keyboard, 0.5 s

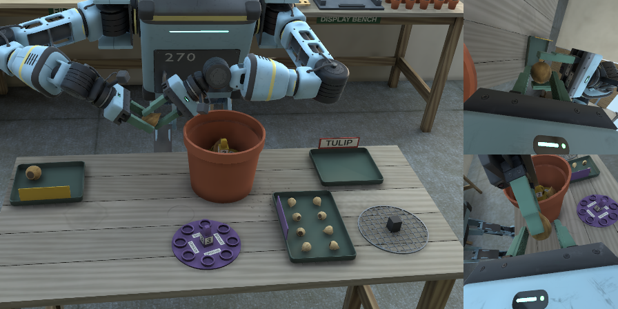R -176 804 1274, 79 60 11, 13 0 -99, 53. L -166 795 1278, -79 58 -21, -57 -82 -8, 39. Base. Camera 1780, 3 58 82, 100 -5 0

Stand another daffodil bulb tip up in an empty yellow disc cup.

R> a13 r8 s2 L> d10 r4 w2 x4
